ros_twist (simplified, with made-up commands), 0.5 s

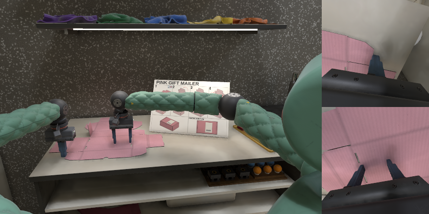R 902 93 15, 0 0 -100, 32 95 0, 64. L 895 361 12, 0 1 -100, 33 95 1, 0. Base. Camera -30 325 505, 86 -41 -32, -43 -90 0

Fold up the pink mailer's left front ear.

right_twist: {linear: {x: 0.001, y: 0.001, z: -0.001}, angular: {x: 0.00, y: 0.00, z: 0.00}}
right_gripper: {position: 0.064}
left_twist: {linear: {x: -0.004, y: -0.008, z: 0.037}, angular: {x: -0.04, y: 0.01, z: 0.00}}
left_gripper: {position: 0.000}
cmd_vel: {linear: {x: 0.000, y: 0.000}, angular: {z: 0.000}}
